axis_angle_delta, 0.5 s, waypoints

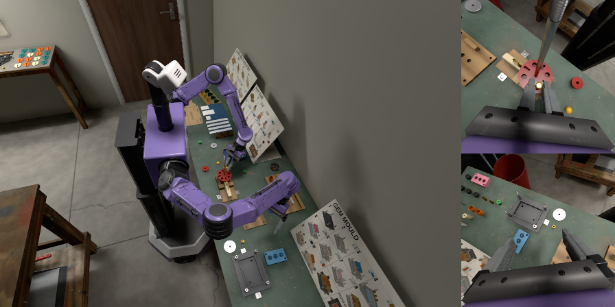R 432 -407 205, -40 -39 -83, -70 72 0, 94. L 327 -31 105, -48 -39 -79, -62 78 0, 16. Base. Camera 183 -778 1171, 13 62 -78, 99 -16 4

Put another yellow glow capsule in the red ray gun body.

right position: 0.1 0.0 0.0
left position: 1.1 1.3 1.9; rotation: 0.93 -0.27 -0.24 0.1; gripper: 2.4
base: 0.0 0.0 0.1
